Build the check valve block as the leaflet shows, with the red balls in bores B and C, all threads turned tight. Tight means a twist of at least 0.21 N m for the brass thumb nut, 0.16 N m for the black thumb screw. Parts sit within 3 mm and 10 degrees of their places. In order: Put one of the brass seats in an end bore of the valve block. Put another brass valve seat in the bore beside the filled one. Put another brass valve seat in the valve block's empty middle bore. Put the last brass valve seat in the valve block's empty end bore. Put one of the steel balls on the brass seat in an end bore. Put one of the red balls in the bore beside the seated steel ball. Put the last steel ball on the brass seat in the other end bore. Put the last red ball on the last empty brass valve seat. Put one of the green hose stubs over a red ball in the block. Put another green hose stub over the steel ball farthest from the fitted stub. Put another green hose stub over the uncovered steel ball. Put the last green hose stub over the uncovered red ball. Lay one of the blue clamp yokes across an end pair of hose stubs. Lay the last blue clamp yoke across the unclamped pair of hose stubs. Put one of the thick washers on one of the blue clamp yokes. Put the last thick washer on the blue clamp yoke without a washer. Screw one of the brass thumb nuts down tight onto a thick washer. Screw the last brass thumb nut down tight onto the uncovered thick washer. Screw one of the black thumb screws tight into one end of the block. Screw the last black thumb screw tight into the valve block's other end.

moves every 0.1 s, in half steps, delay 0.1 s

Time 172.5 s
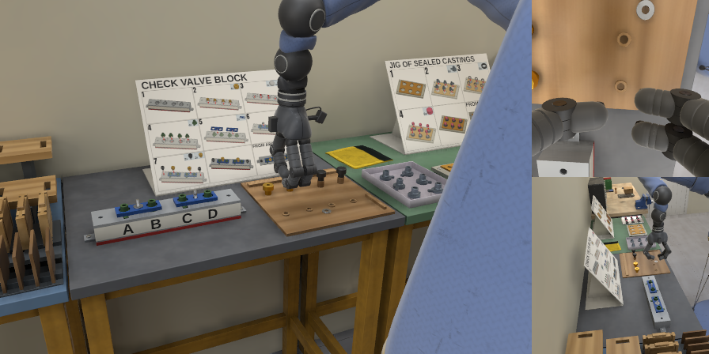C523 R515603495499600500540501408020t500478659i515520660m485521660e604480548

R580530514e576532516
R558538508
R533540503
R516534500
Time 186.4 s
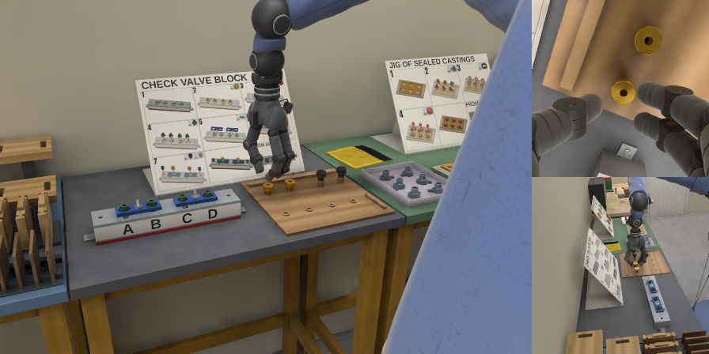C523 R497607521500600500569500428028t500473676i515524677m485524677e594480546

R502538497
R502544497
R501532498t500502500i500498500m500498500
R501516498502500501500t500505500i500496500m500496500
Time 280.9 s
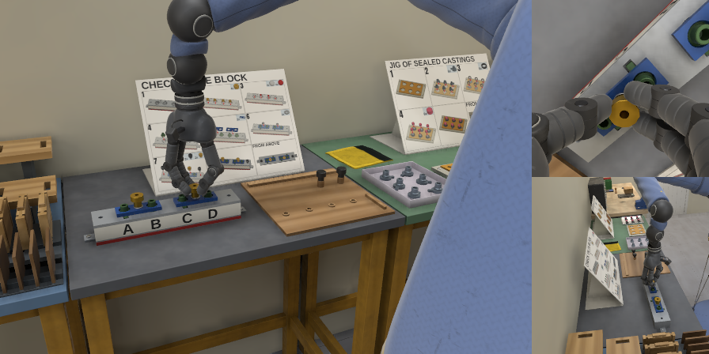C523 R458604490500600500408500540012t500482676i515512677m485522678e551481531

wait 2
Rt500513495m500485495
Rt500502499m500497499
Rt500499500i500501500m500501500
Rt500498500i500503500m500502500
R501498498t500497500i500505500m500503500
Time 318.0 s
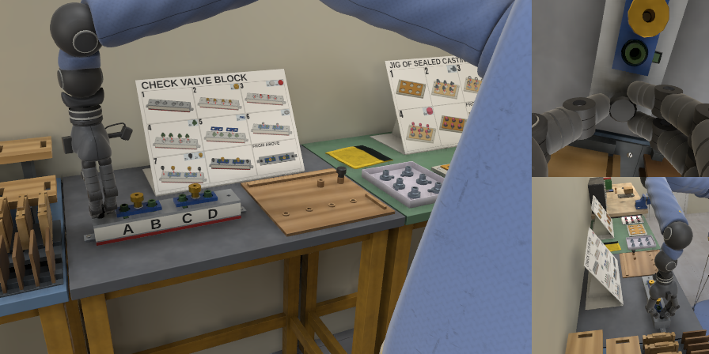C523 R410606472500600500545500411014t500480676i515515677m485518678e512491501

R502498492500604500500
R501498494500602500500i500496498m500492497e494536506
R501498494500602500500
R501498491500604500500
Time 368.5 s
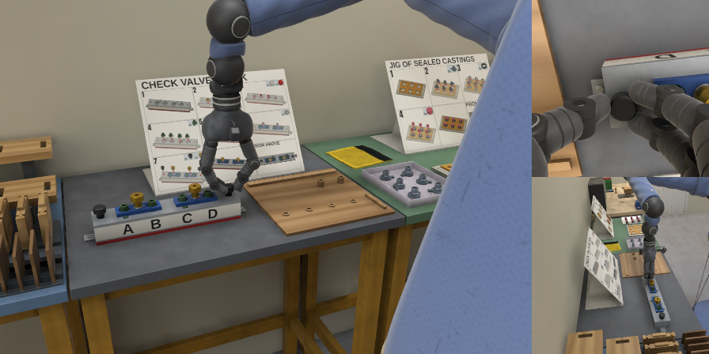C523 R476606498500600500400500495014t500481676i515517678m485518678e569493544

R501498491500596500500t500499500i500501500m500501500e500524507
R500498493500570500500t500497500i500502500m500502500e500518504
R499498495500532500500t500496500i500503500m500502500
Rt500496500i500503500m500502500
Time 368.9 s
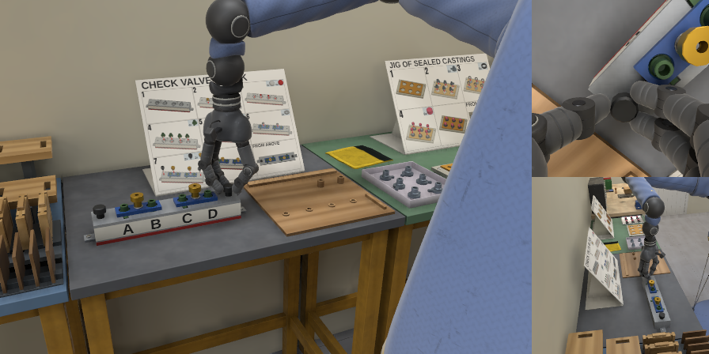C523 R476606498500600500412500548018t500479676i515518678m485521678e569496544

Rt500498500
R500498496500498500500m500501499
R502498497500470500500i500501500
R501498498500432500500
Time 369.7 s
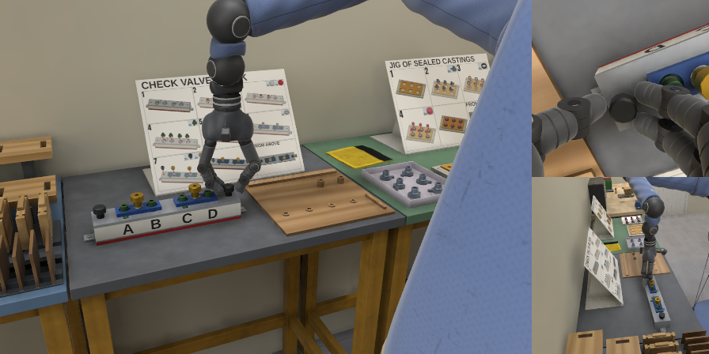C523 R476606498500600500400500494024t500476676i515522678m485523678e569493544

R498498499500402500500i500501500
R499498497500402500500i500501500e501478494
R499498497500402500500t500499500
R498496499500402500500
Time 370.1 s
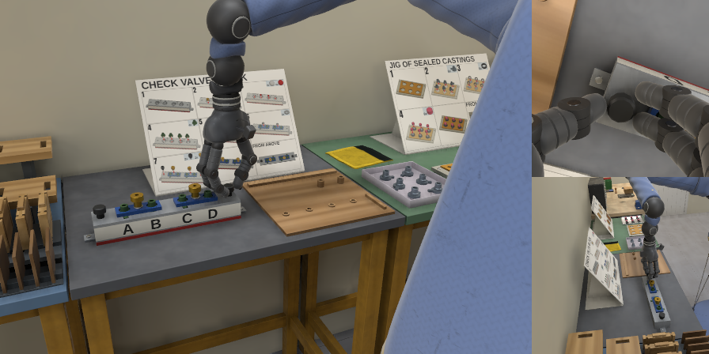C523 R476606498500600500429500429024t500476676i515523678m485523678e569488542

R498496499500402500500e498480492
R498496499500402500500
R498496496503400499500
R498498496502402501500
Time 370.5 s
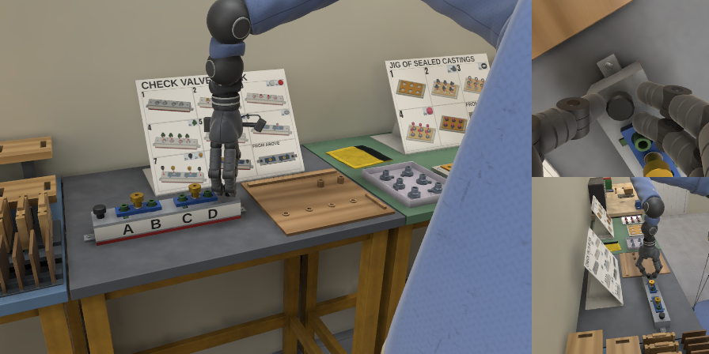C523 R475606499500600500494500400025t500475676i515523678m485523678e568483540

R498496496500402500500e496480491
R499498497501402498500
R499496495500402500500e494476487
R500498496500402500500
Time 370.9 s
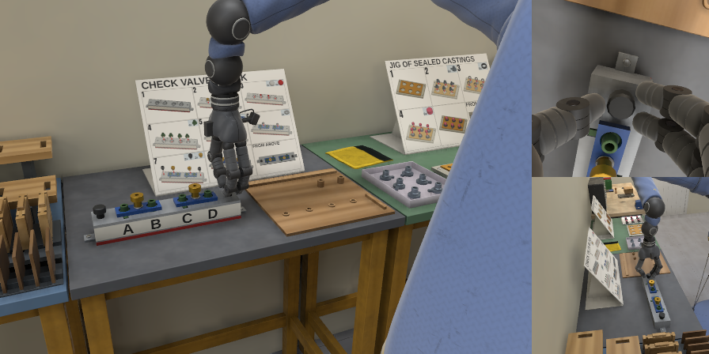C523 R475606498500600500562500422025t500475676i515523678m485523678e567479538

R499496497500402500500
R499498497500400500500e494478487
R499496495500402500500
R501496494500402500500
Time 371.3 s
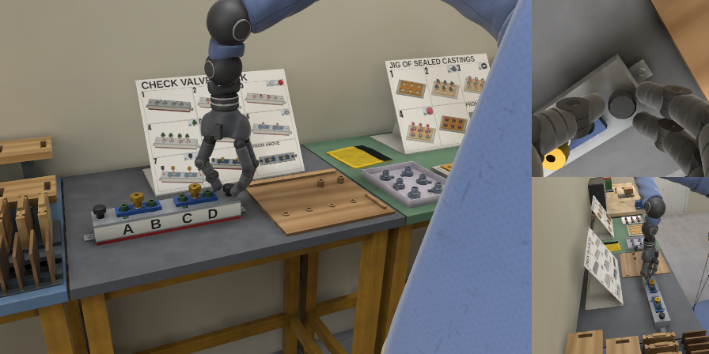C523 R475606498500600500599500483025t500475676i515523678m485523678e566473535

R500498496500402500500e495478485
R501498498500400500500
R502496497500400500500
R501496494500402500500e494476483
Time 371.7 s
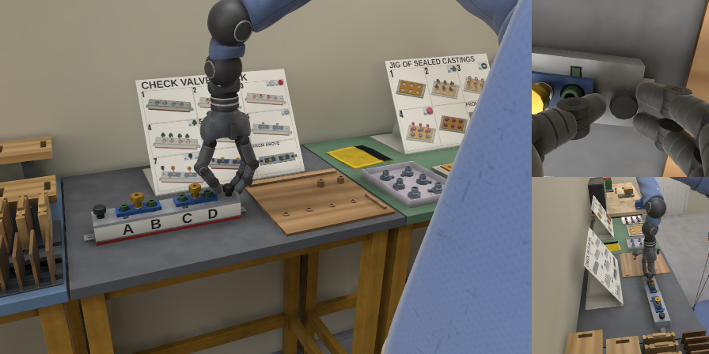C523 R475606498500600500585500553025t500476676i515523678m485523678e564467531

R502498497501402498500
R502498497501402498500
R502496497500402500500t500504500i500495500m500496500
R502498497500402500500e494474483
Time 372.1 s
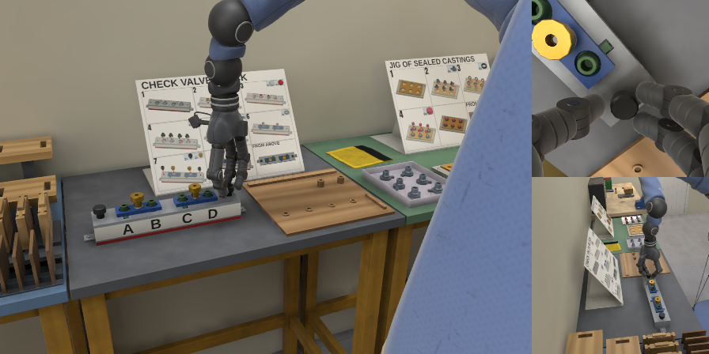C523 R475606497501600500519500598025t500475676i515523678m485523678e563461526

R501498498500408500500t500504500i500495500
R502496497500438500500t500504501i500501500m500501501
R502496497500474500500t500504500
Rt500505500m500502500
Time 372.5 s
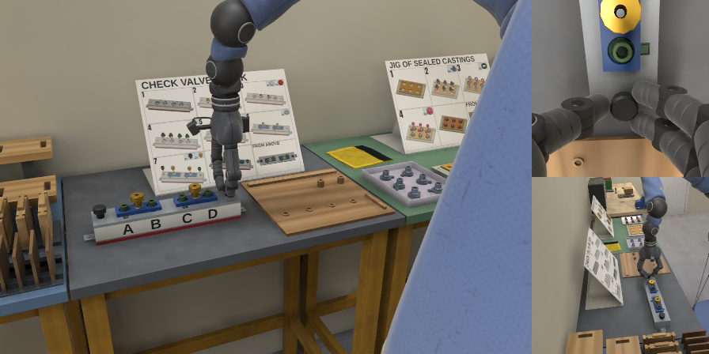C523 R476606497500600500468500595018t500479676i515520679m485520678e562457523

Rt500503498i500494498m500496498
R499498497500506500500t500506497i500491498m500492498
R499498497500536500500t500510495i500488496m500489496
R498496496500572500500i500490497m500491497e504522516
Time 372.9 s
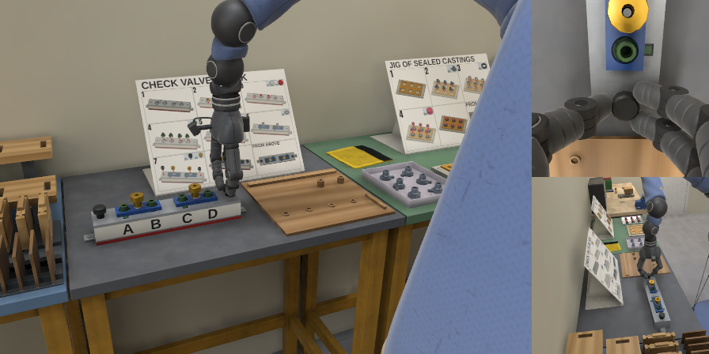C523 R476606497500600500469500595015t500481676i515519678m485520678e562457524

R498496496500592500500m500491497
R498496496502596501500t500510496
R499496497502596501500e506530522
R499498497500594500500
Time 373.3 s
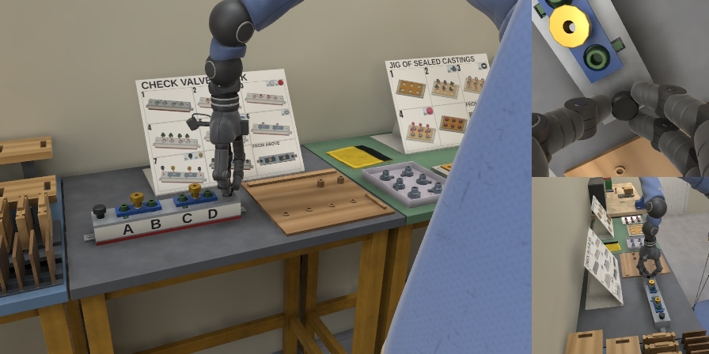C523 R475606497500600500534500594014t500482676i515519678m485519677e563463528

R499498497499586502500
R501496498500578500500e506524517
R502498497500572500500
R500498496500572500500
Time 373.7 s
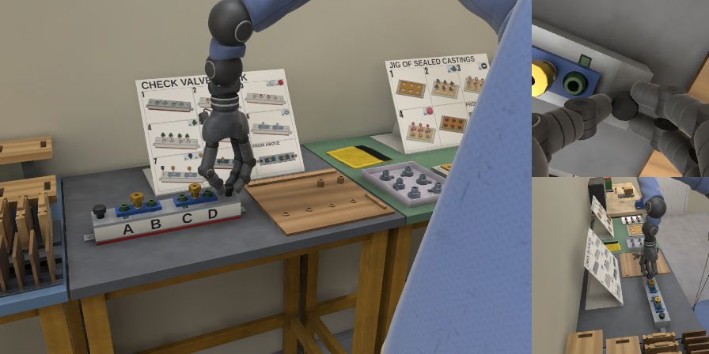C523 R475606498500600500578500562014t500481676i515518678m485518677e564467531

R500496496500572500500e504522514
R502498497500572500500
R502498497500572500500
R502498497500572500500m500494498e505522512
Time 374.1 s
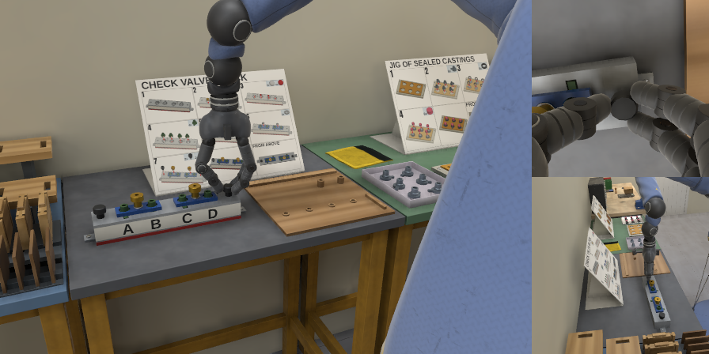C523 R475607498500600500600500507014t500481676i515518678m485518677e566472535

R503498495500572500500
R503498495500572500500
R503498495500572500500
R503498495500572500500e501520510
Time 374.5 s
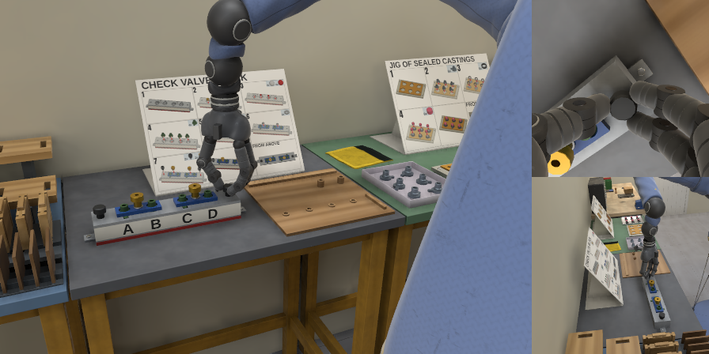C523 R475607499500600500592500461014t500480676i515517678m485517677e567475536

R503498495500572500500
R501498494500574500500
R501498494500572500500i500494498
R503498495500572500500e502520508
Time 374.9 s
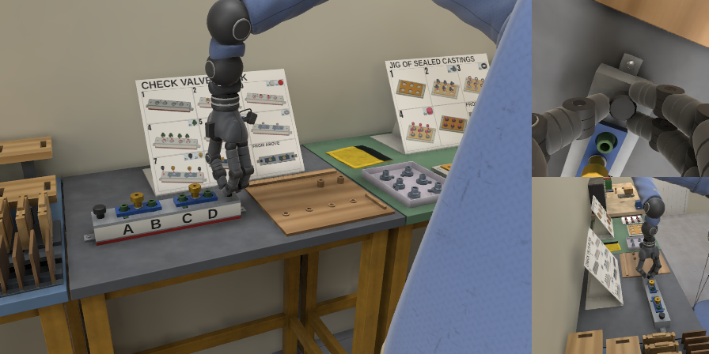C523 R475607499500600500559500419014t500480676i515517678m485517677e567479538

R501498494500572500500
R501498494500570500500
R501498494500554500500
R499498497500474500500e501494498
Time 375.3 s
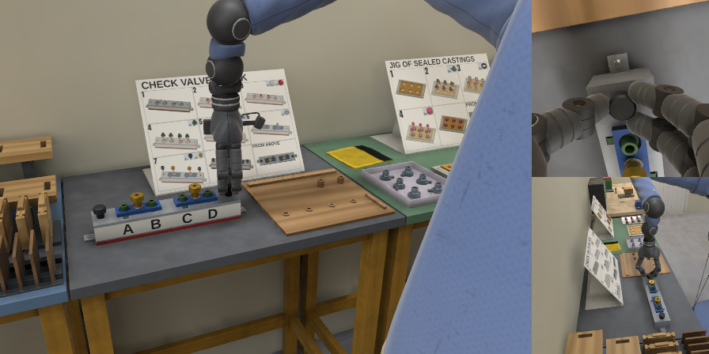C523 R475607499500600501511501401014t500480676i515516677m485517677e568483540

hold
Rt500513495
R500498496
hold
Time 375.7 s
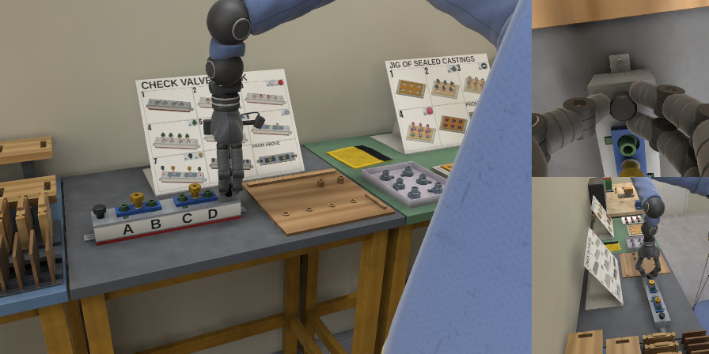C523 R475607499500600500522500402014t500480676i515517678m485517677e568482539

R500498496500504500500t500518492i500489496m500491497
R501498494500514500500t500521491i500486495m500488496
R501498494500520500500
R500498493500522500500t500522490
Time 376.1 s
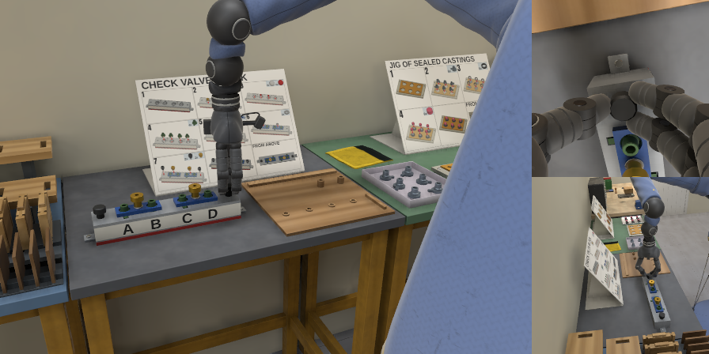C523 R475607499500600500514500401013t500481676i515516677m485517677e568483540

R501498491500524500500
R501496491502524501500
R500496493500520500500
R500498493500514500500
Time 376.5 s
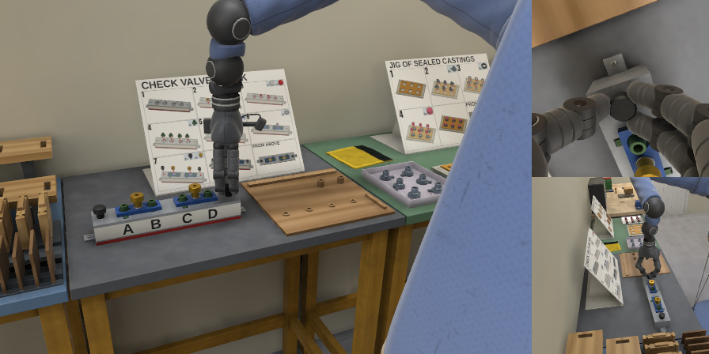C523 R475607499500600501499501400013t500481676i515515677m485517677e568484540

R500498493500512500500
R500496493500510500500
R500498493500508500500
R500498493500508500500t500521491i500490496m500487495
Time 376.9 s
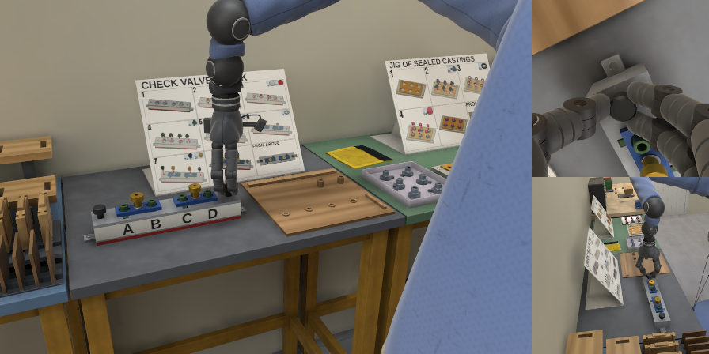C523 R476607499500600501492501400013t500481676i515515677m485517677e568484540

R500496493500510500500
R500498493500510500500
R500498493499510502500
R500496493499510502500
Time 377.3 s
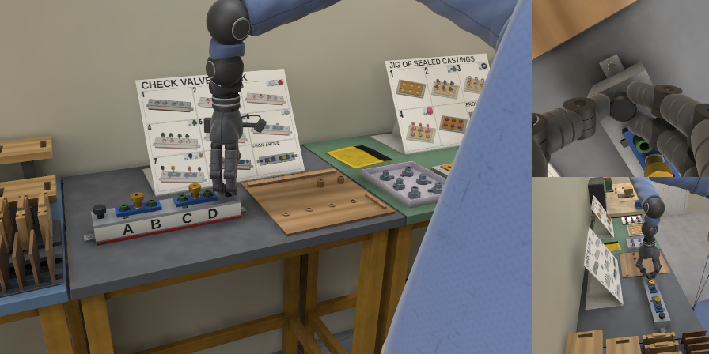C523 R476607499500600501485501401013t500480676i515515677m485517677e568485541

R500498493500510500500
R500498493500508500500
R500496493500512500500
R500498493500520500500
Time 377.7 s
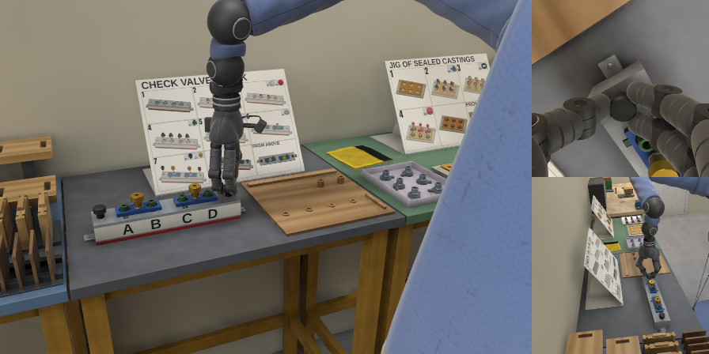C523 R476607499500600501481500402013t500481676i515515677m485517677e568486541

R500498493500524500500t500522490e499504502
R500496493500524500500
R498496492500522500500
R497496494500516500500e500500500
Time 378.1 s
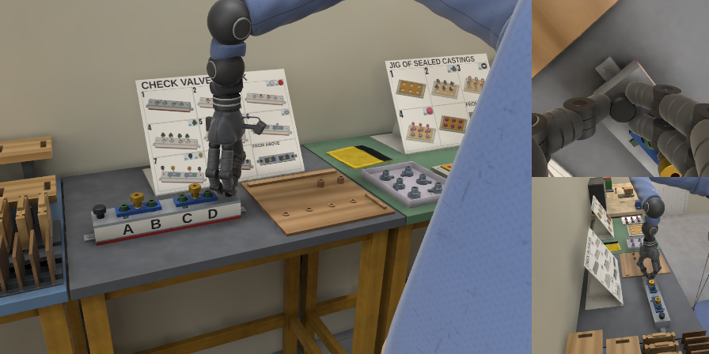C523 R476607499500600501465501406013t500481676i515514677m485518677e568486541

R497496494499512502500i500493497m500485494e500490496
R497496494500510500500
R497496494500510500500e498490496
R497496494500510500500e499486495
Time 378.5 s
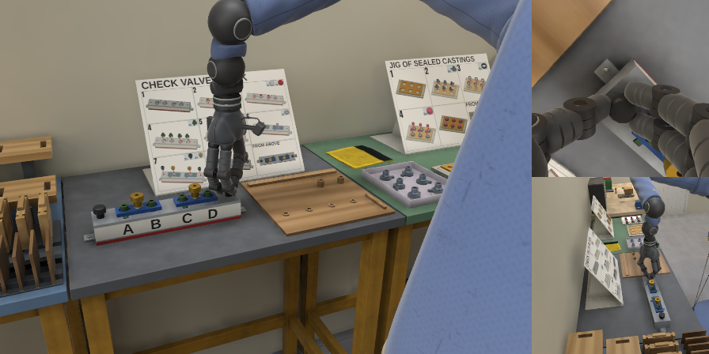C523 R476607499500600501458501409012t500481676i515513677m485518677e568484540

R497496494499512502500e500490496
R496496495500518500500
R496496495500520500500
R496496495500516500500
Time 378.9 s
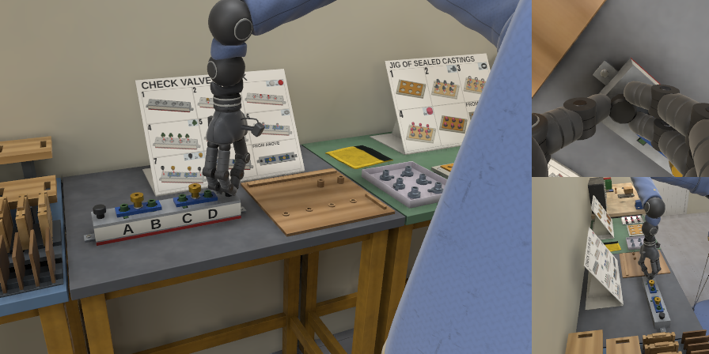C523 R476607499500600501450501414012t500481676i515512677m485519677e568482539

R496496495499512502500
R496496495499510502500t500522490i500496498m500483494
R496496495500510500500
R496496495500510500500
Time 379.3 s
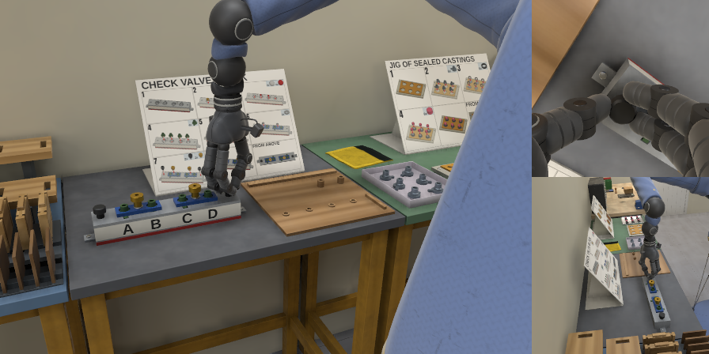C523 R476607499500600500444500417012t500481676i515512676m485519678e568483540

R494496494502510501500
R496496495502510501500
R495496497500510500500
R495496497500510500500
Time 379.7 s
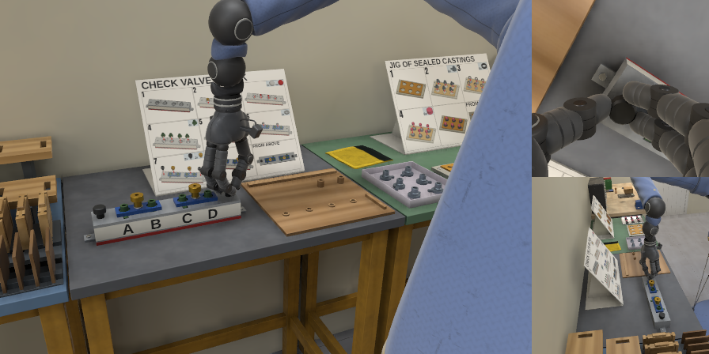C523 R476607498500600501438501422012t500481676i515511676m485520678e568483540

R495496497499508502500
R495496497499508502500
R495496497500514500500i500498499m500482493
R495496497500520500500
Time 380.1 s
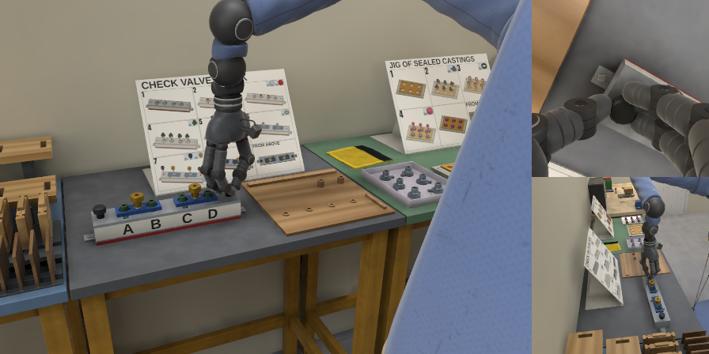C523 R477607498500600500434500425011t500481676i515511676m485520678e569484540

R493496496500518500500
R495496497502512501500
hold
Rm500480492
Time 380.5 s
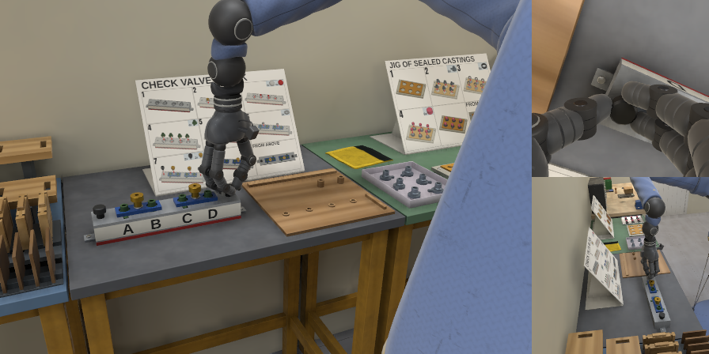C523 R477607498500600501427500431011t500482676i515510676m485520678e568485541

R495496497i500499500
R499498497500500500500
hold
hold
hold
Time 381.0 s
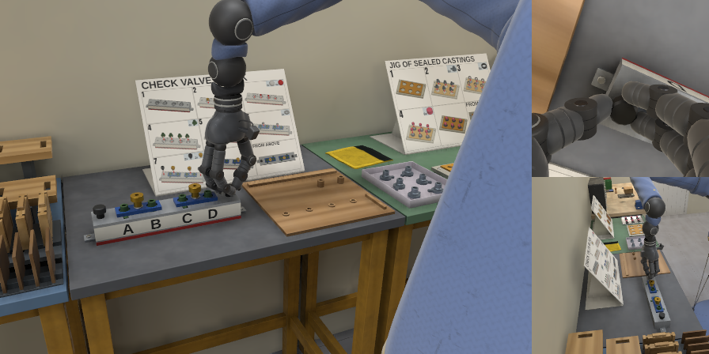C523 R477607498500600501428500431011t500482676i515511676m485520678e568484541

R499498497500500500500
Ri500501500
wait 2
R499498497500500500500
hold
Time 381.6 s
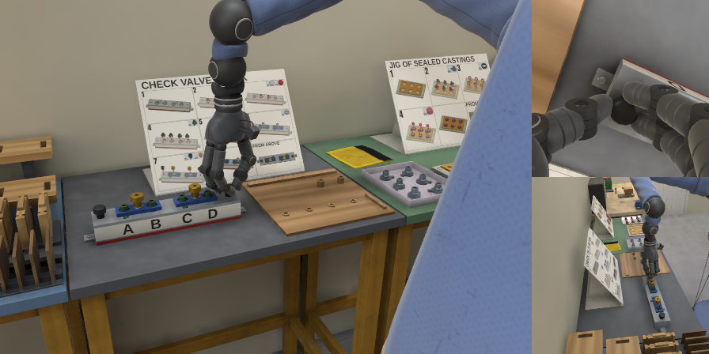C523 R477607498500600501428500430011t500482676i515511676m485521678e569485541

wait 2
Rt500516492i500499500m500482493
Rt500506498m500493498
Rt500499500i500501500m500501500
Rt500498500i500502500m500502500
R499498497t500497500i500504500m500503500
Rt500497500i500505500m500503500
hold
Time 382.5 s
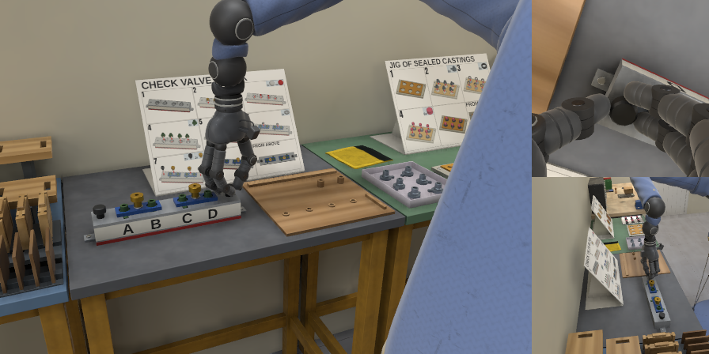C523 R477607498500600500428500430017t500479676i515513676m485524678e569485541

Ri500504501m500500499
Rm500498500
Ri500501500
Ri500504500
Rt500499500i500504501
Ri500504501
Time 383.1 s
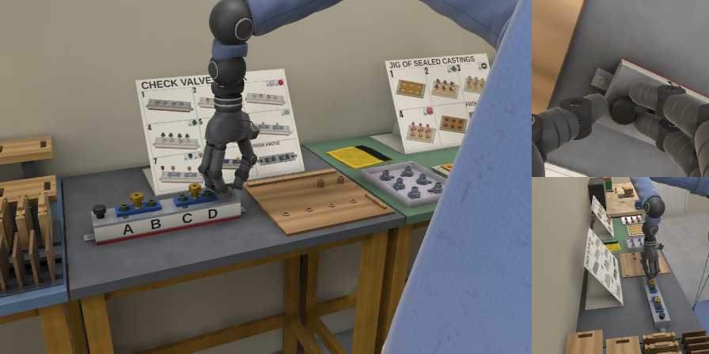C523 R477607498500600500428500430021t500477676i515519677m485524678e569485541

R499496497t500499500
R498482496500504500500
R496464495500502500500i500501500
R498442496500484500500t500499500e508458486
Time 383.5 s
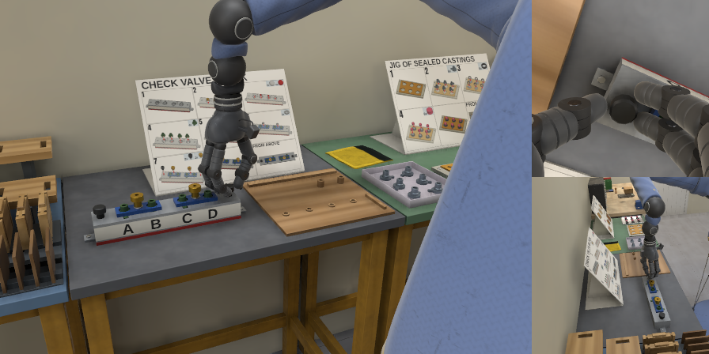C523 R476606498500600500428500431023t500476676i515521678m485524678e569484541

R501426494500466500500t500496501i500504501m500503500e512420470
R511414488500456500500t500488501i500513501m500511500e522412469
R522408482501452498500t500488500i500513500m500512499e532428477
R535412476501452498500m500509500e542440483
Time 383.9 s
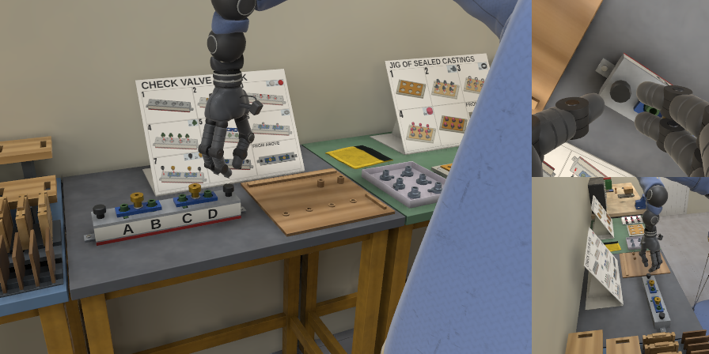C523 R477592497499600500443500418031t500472677i515526678m485527678e572470536

R546418469501452498500m500504500
R557428461501454498500
R564438453499454497500
R570446450499454497500e557466493
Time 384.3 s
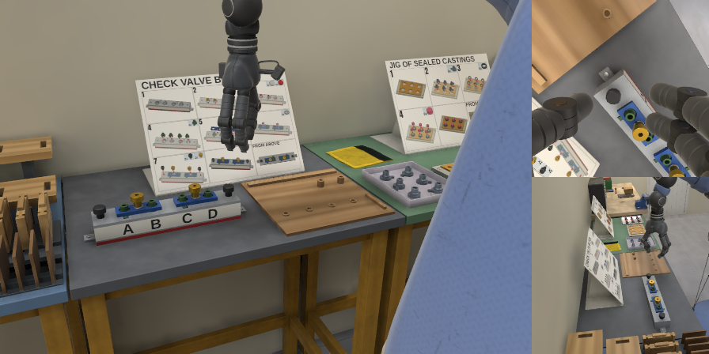C523 R486575492499600501475501403049t500464676i515535678m485535678e583457532

R573452450499452497500e558466492
R567458451499452497500e554472494
R560464456499452497500e547478495
R546472464499454497500e537484496
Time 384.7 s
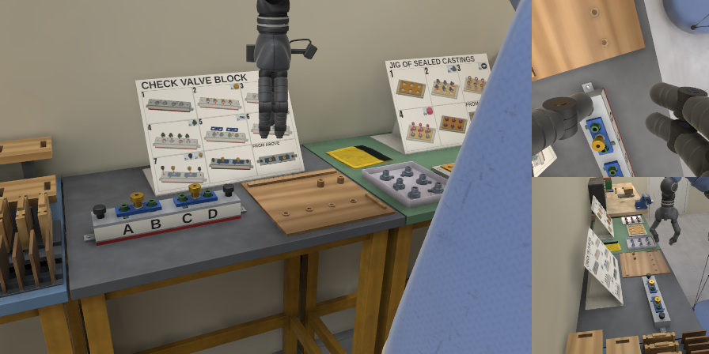C523 R503564481499600501514501401049t500463676i515535678m485535678e597448530

R534478473499456497500e530488496
R519488483499470497500e518496501
Re507502504
hold
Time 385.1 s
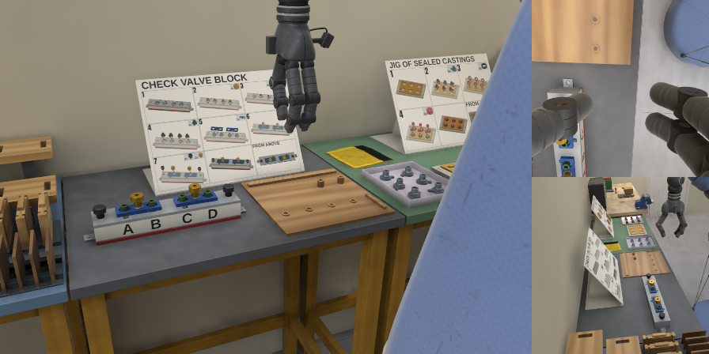C523 R509560477499600501538501408049t500463676i515535678m485535678e601446528

hold
hold
R502498497500500500500
hold
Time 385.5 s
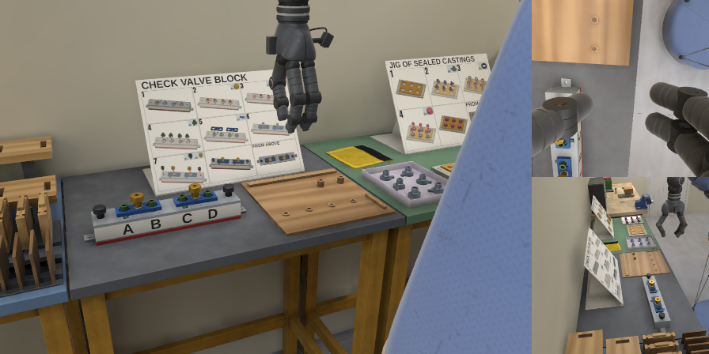C523 R509560477500600501539501408049t500463676i515535678m485535678e600446529

hold
hold
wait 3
R500496496
hold
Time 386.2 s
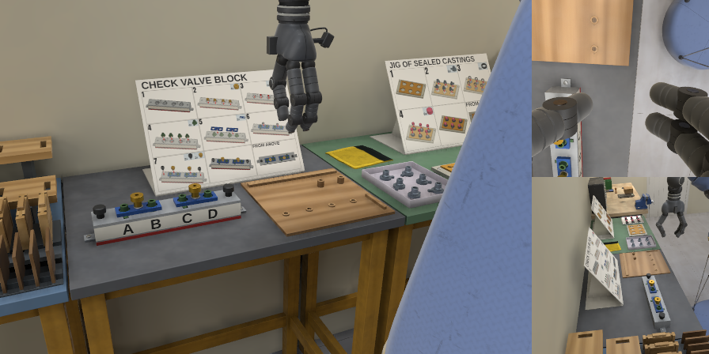C523 R509560477500600501539501408049t500463676i515535678m485535678e601446529

hold
R499498497
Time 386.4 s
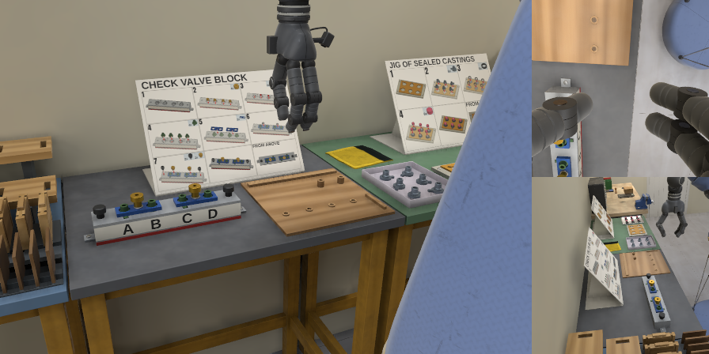C523 R509560477500600501539501408049t500463676i515535678m485535678e601446529

done
